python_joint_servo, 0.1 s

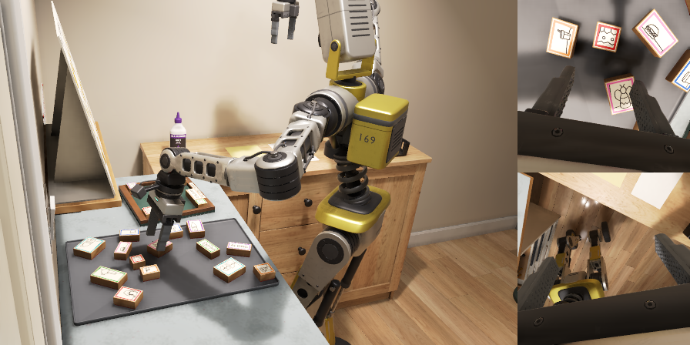R joints -24 140 54 85 -45 107 -144, 386 -254 451, 0 0 -100, 0 -100 0, 110. L joints 98 108 -111 116 -112 74 73, 287 526 71, 13 21 -97, 87 -50 0, 64. Torso joints 454. Base. Camera -419 1330 756, 43 -80 -42, -86 -50 7
right.servo_j([-0.423, 2.445, 0.945, 1.477, -0.786, 1.873, -2.515])
right.gripper.move(0.110)
left.servo_j([1.715, 1.877, -1.941, 2.028, -1.954, 1.300, 1.274])
left.gripper.move(0.064)
torso.move(0.454)
base.move(0.000, 0.000, 0.000)

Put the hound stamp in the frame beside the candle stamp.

right.servo_j([-0.423, 2.447, 0.946, 1.473, -0.785, 1.876, -2.516])
left.servo_j([1.701, 1.903, -1.929, 1.888, -2.000, 1.314, 1.456])
torso.move(0.453)
